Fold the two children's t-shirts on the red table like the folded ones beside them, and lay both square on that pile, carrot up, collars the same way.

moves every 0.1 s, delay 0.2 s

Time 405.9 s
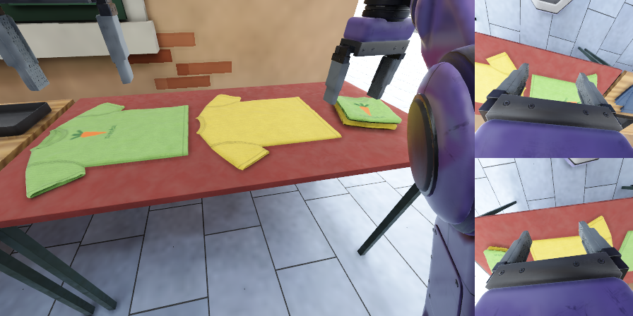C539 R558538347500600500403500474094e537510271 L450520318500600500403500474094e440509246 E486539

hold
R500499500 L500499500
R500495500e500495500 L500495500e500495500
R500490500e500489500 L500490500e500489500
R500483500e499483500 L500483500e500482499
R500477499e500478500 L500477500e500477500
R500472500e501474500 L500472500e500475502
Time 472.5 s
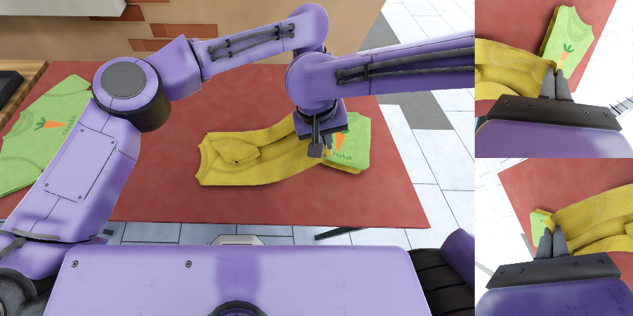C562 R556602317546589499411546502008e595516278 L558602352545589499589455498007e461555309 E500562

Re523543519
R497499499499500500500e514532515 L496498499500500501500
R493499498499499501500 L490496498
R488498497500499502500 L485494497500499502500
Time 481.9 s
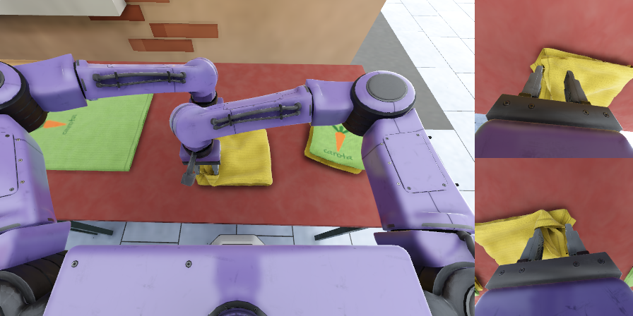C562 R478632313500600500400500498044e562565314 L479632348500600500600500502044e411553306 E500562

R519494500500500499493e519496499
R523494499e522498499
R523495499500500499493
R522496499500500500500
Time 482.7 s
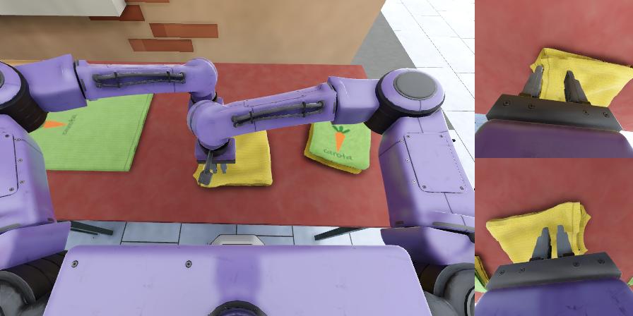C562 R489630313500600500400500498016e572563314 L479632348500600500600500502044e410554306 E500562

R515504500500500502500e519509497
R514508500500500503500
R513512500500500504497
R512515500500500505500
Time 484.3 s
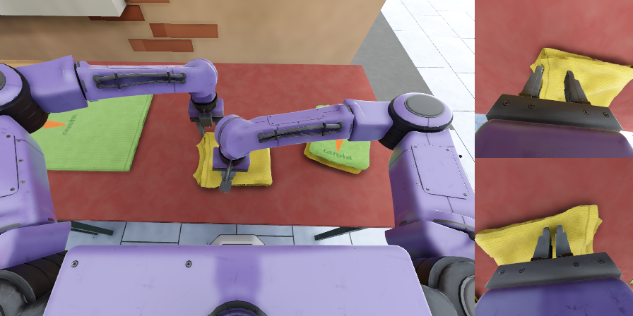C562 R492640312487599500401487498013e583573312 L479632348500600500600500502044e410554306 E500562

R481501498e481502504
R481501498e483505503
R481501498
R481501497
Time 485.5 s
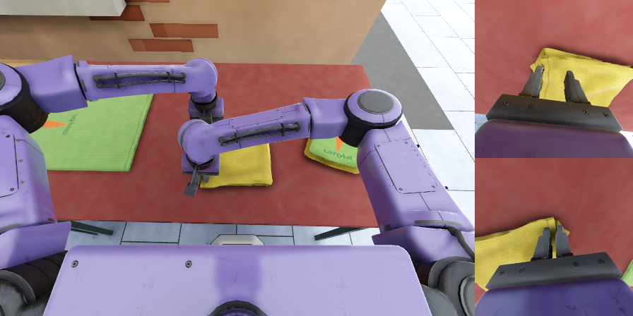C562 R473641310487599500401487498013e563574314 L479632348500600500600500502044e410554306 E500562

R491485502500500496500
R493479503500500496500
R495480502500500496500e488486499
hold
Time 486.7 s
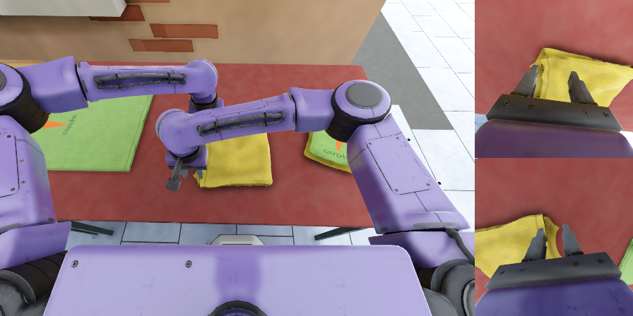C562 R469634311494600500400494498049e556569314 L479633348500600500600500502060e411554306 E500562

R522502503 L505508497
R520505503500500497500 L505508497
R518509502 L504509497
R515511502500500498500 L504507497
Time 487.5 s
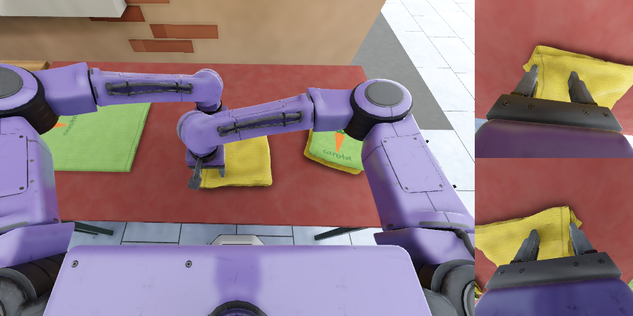C562 R481638313500600500400500498060e564569314 L482639346500600500600500502060e413557307 E500562

hold
hold
R501505500 L501505500
R501513499 L501513500
R502519499 L501518500
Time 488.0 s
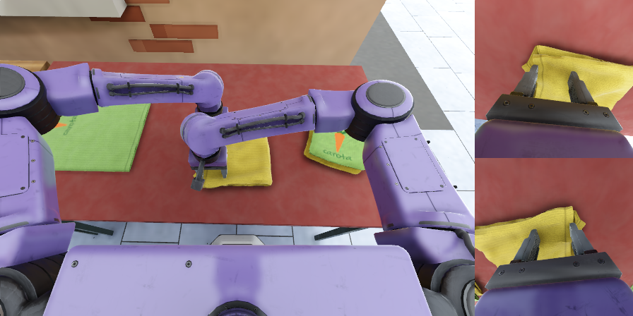C562 R482639313500600500400500498060e565569314 L482639346500600500600500502060e413557308 E500562

R501519499 L501518500
R501515499 L500515500
R500511499 L500511500
L500508500
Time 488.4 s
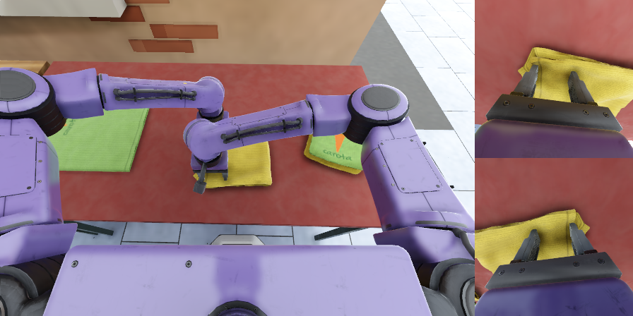C562 R483645312500600500400500498060e565572314 L483645346500600500600500502060e414559308 E500562

L500505500
R501504500
L500504500499500500500
hold
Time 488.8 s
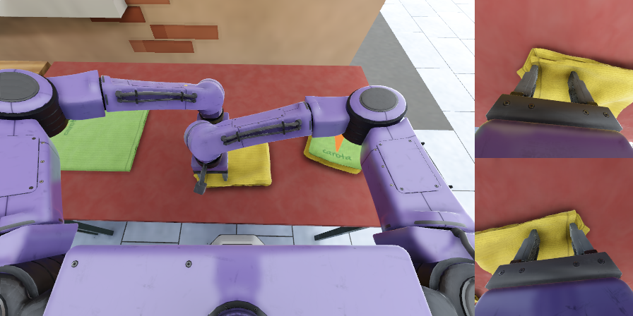C562 R483645313500600501400500498060e565572315 L483646347500600501600500502060e414560309 E500562

R500504500
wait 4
R501504500500500500492 L500504500500500500492
hold
R501503500500500500492 L499504500499500500492
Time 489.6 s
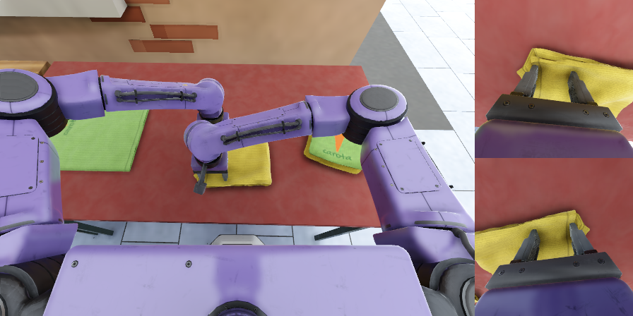C562 R483645313500600500400500498060e564572315 L483645347500600500600500502060e414560309 E500562

hold
R500504500500500500492 L499504500499500501492
hold
R500503500500500500492 L499504500500500501492
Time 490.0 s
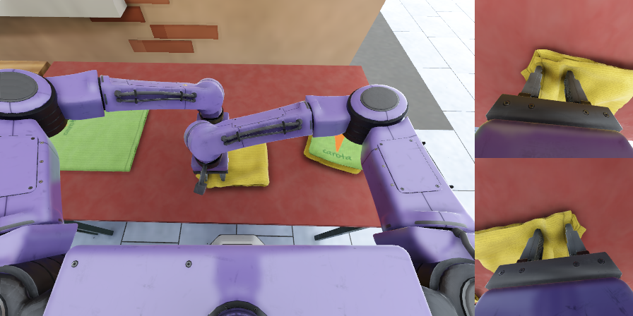C562 R483645313500600501400500498045e565572315 L483645347501600500600499502045e414560309 E500562

hold
R500504501499500499492 L499505501500500500492
hold
R500504501499500500492 L499504501500500500492
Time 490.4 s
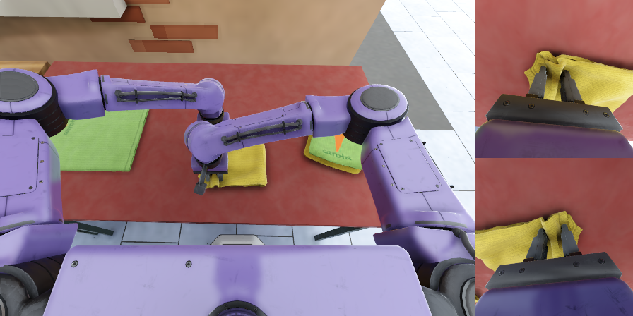C562 R483645313500600501400500498030e564572315 L483645346500600500600500502031e414560309 E500562

R501504500500500500500
R501504500500500500492 L498505500499500501492
hold
R500504500499500500494 L498505500499500500493
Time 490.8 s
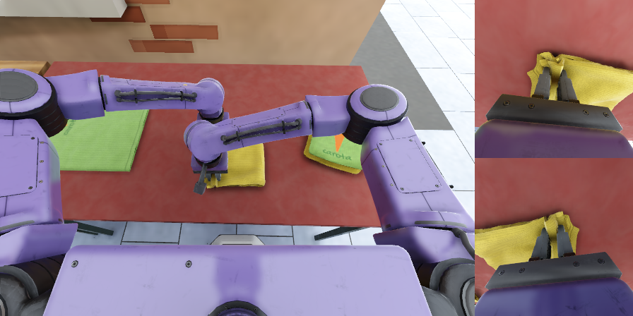C562 R483645313500600500400500498018e564572315 L483645347501600501600499501019e414560309 E500562

L499504501
L499504501500500500500
hold
R500504500500500499495 L499505501500500501494
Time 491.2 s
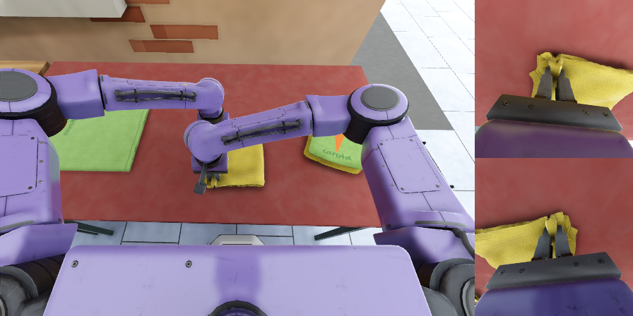C562 R483645313500600501400500498012e564572315 L483645346501600500600499501013e414559309 E500562

hold
hold
R500503500499500500500 L499504501
hold
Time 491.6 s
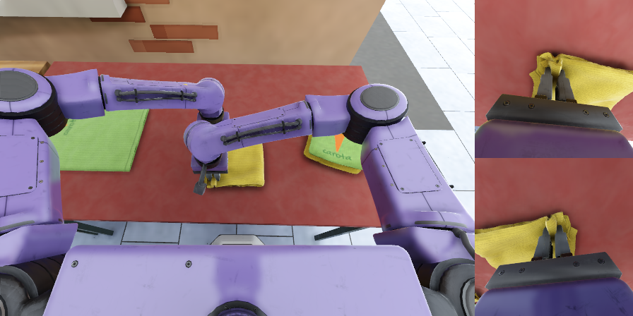C562 R483645313500600501400500499012e564571315 L483645347500600500600500502013e414559309 E500562

R500504500
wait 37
R501503500 L499503500
R501500500499500499500 L499500500500500499500
R501496500499500498500 L499496501500500497500
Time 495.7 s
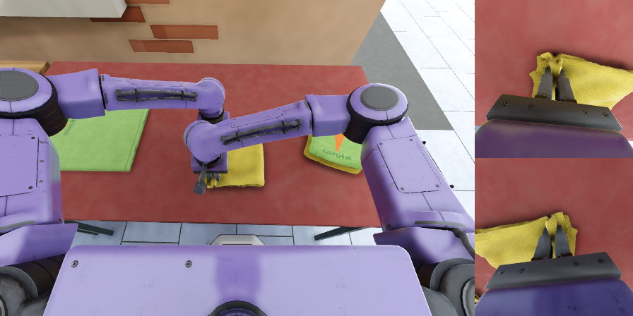C562 R483645313500600501400500499012e564571315 L483645347500600500600500502013e414559309 E500562

R502491500499500496500 L500491501500500496500
R503486500499500495500e496491500 L501487501500500496500
R504482500499499495500e496487499 L503483500500500495500
R506479499499499495500e497484499 L505480500500500495500
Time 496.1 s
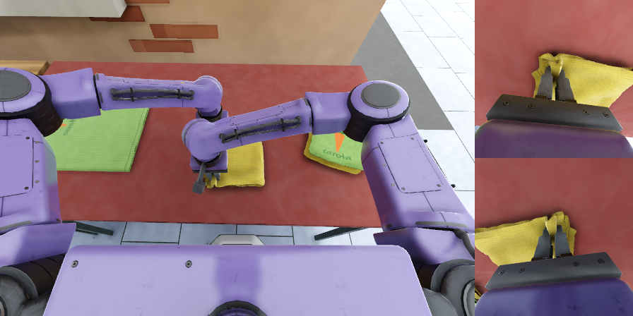C562 R483643312503600500400503499012e564570314 L483643346503600500600497502012e413559308 E500562

R508477499500500495500e499482499 L506477500500500495500
R509474500500500494500 L508474501500500495500
R513474500500500494500 L512474500500500495500
R516473500500500494500 L515474500500500494500e499495498
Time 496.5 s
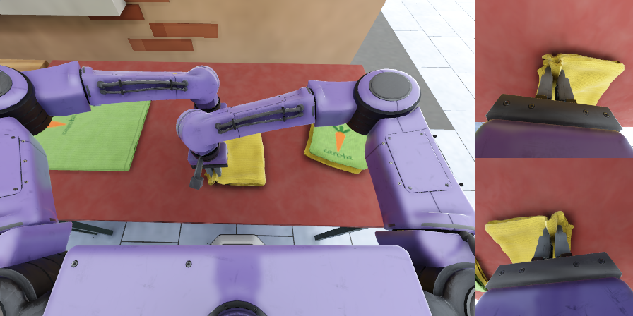C562 R485635312508600500400508498012e563564314 L484635346508600500600492502012e410556306 E500562

R520472500500500495500 L519472500500500494500
R522472500499500495500 L522472501500500494500
R523473500499500495500e514478494 L524472501500500495500
R524475500499500495500e514481494 L525474500500500496500
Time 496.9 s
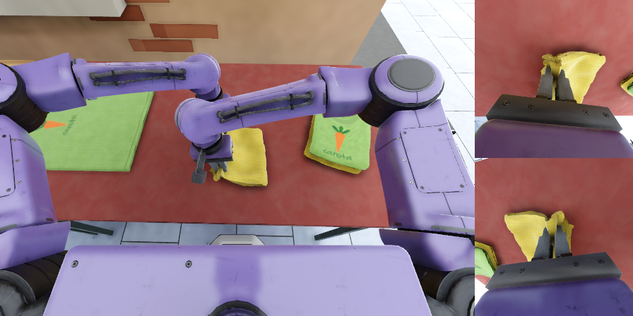C562 R491626313514599500401514498012e565557313 L489627346515599500599485502012e410554306 E500562

R523477500500500495500e514483494 L523476500500500496500
R520479500500500496500e513485494 L521479500500500496500
R514486500 L514486500
hold
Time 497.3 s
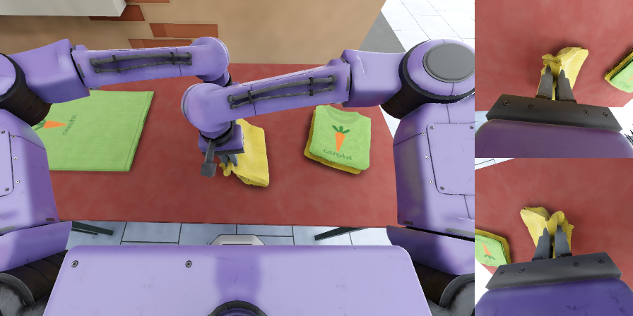C562 R498618313519598500402519498011e570550311 L497618346519598500598481502012e414550306 E500562

hold
hold
R500500500500500499500
hold
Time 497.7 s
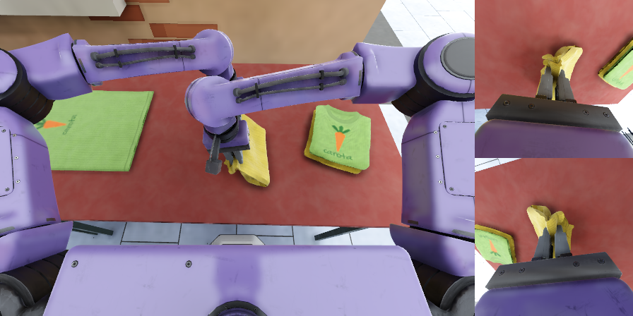C562 R501615313520598500402520498011e573547310 L500615346521598500598479502012e416549307 E500562

hold
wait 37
R503495499 L504495501
R507491499 L508490501501501500500
R511486499 L512485501501501501500
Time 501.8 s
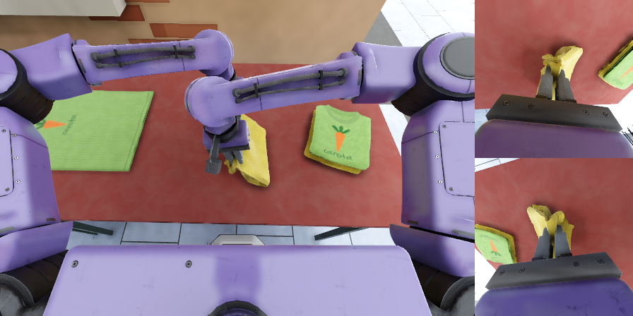C562 R501615313521598500402521498011e572547310 L500615346521598500598479502012e416549307 E500562

R513484499500500501500 L513484500
R514483499500499501500 L514483500500500501500
R514483499500499501500e517494494 L514483500500499501500
R514482499e517494494 L514482500500499501500
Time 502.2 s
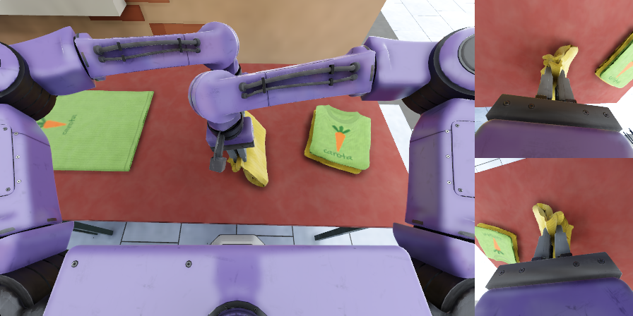C562 R504610313520598500402520498011e577543308 L504611346520598500598480501012e420546307 E500562

R515482499500499501500 L514482500500499502500
R515482499 L514481499
R515482498499499501500 L513481499500499501500
R513482498499499501500 L512482498500498501500
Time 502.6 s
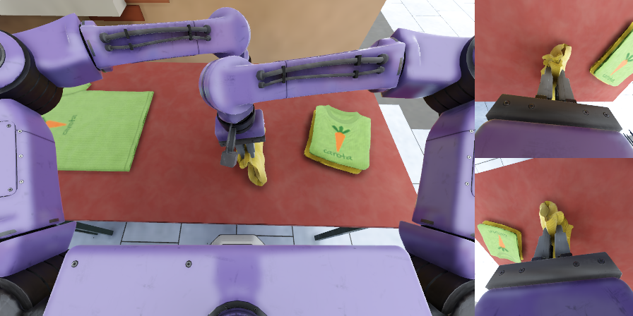C562 R508606313518598501402518497011e582542306 L508606346518598500598482502012e424544307 E500562

R511483498499498502500 L510483498e512493499
R510484498 L508484498501498502500e510494498
R508485497500498501500 L506485498
R506487497500498501500 L503487498500498502500
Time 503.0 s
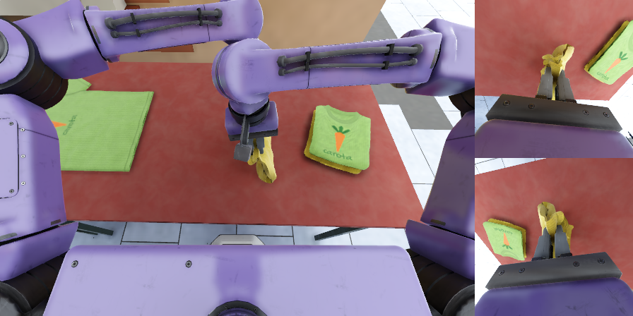C562 R513600312516599501401516496011e587540303 L512600346516599500599484504012e429540307 E500562

R504489497500497501500 L501488497500497502500
R503490497499496502500 L498490496500496502500
R503491496499494502500 L497491496500495502500
R504490495499493502500e508503498 L496491495500493502500
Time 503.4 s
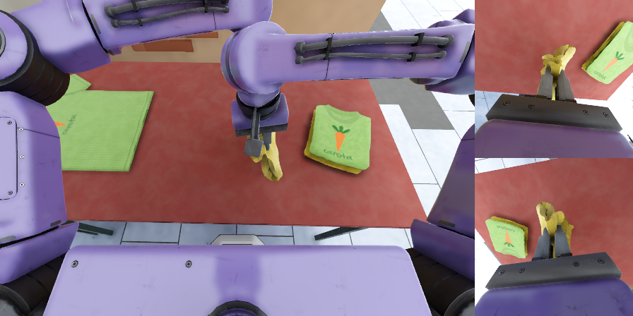C562 R515595312514599501401515494011e591538301 L513595345514599501599486506012e431538306 E500562

R505491494500491502500 L495491494500491502500
R506491494500489501500 L493491492500489502500
R507491493499487501500 L492491491500488502500
R507491493499486501500 L491491490499486502500
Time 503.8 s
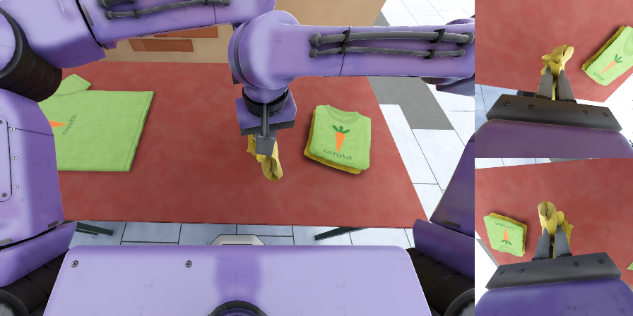C562 R517592310512599502402512486011e594539300 L512592344511599502598489513012e431535304 E500562

R507492493499484502500 L490491489499484502500
R508493493499483502500e512508497 L489492487499482502500
R508492493499482502500e511510498 L488492485499481501500
R508493493499480501500 L487493484499480501500
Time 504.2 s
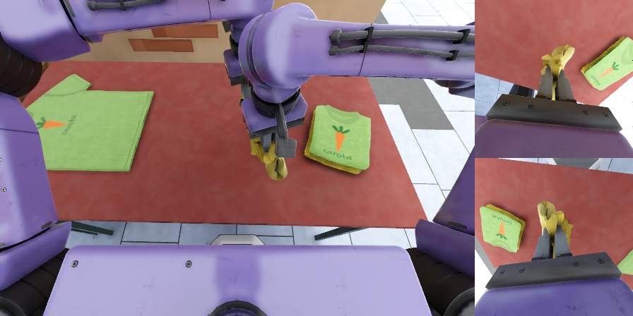C562 R519589308509600503405509469011e598540298 L509589340509600503595491530012e429529300 E500562

R507493494499479501500 L486493483499479501500
R507494494498478501500 L485494482499478502500e490485485
R507494495498477501500 L484494480499477502500
R506495495498476501500 L485495478498477502500
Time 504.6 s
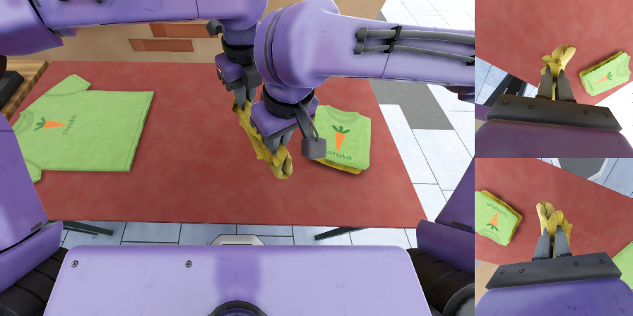C562 R522586306507600504413508451011e601542297 L505587335507600504587492549012e426525297 E500562

R506495496499476501500e506511500 L485495478498476502500
R504496496499476501500e505513502 L485496476498476502500
R503496497499475501500 L484496476499475501500
R502497498498475501500 L485496475499475501500
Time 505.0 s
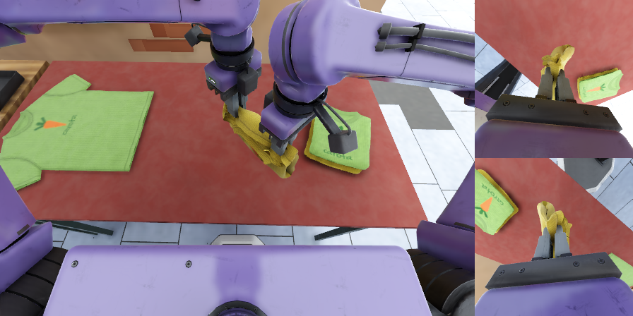C562 R524585304504600503429505430011e604545297 L500585328504600504571495570012e423519291 E500562

R501497498498475500500 L485497475498475501500
R499497499498476500500 L486497474498476501500
R498497500499476500500e496509506 L486498474498476501500
R497498500499477500500 L487498475498477501500
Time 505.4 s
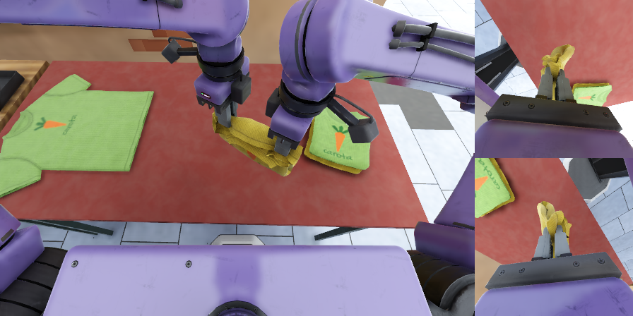C562 R525584304502600502452503413011e605549298 L495584320502600503549496587012e419514283 E500562

R496499500499477500500 L488499475498477501500e491491479
R495499500499478500500 L489499476498478500500e489495484
R494499500499479500500 L490499476499479500500e486499489
R493500500499480500500 L490499477499480500500e485502492
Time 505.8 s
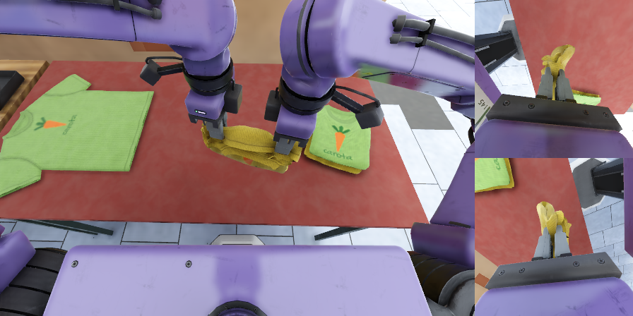C562 R524583304501600502476502403011e603552300 L491583312501600502524498597012e417510275 E500562

R493500501499481500500 L492500479499481501500e486504495
R495500500499487500500 L494500486499487501500
L497500493499493500500
R499500500
